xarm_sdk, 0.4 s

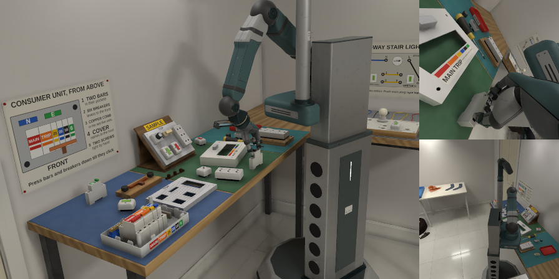R 50 315 63, -25 -10 -96, 36 -93 0, 25, tips 15 18 124, 15 72 125, 7 44 67. Base. Camera -1062 1240 586, 80 -51 -31, -56 -83 -6
arm.set_servo_cartesian([49.7, 315.3, 63.0, 180.0, 15.5, 21.3])
arm.set_gripper_position(217)
arm.move_thumb(15.0, 18.3, 124.3)
arm.move_index(14.9, 71.8, 125.2)
arm.move_middle(6.8, 44.0, 67.5)
base.move(0.0, 0.0, 0.0)

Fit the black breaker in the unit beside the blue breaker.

arm.set_servo_cartesian([49.7, 315.9, 93.9, 180.0, 15.5, 21.3])
arm.set_gripper_position(85)
arm.move_thumb(17.0, 46.4, 117.2)
arm.move_index(18.8, 44.8, 116.2)
arm.move_middle(6.8, 44.0, 63.0)
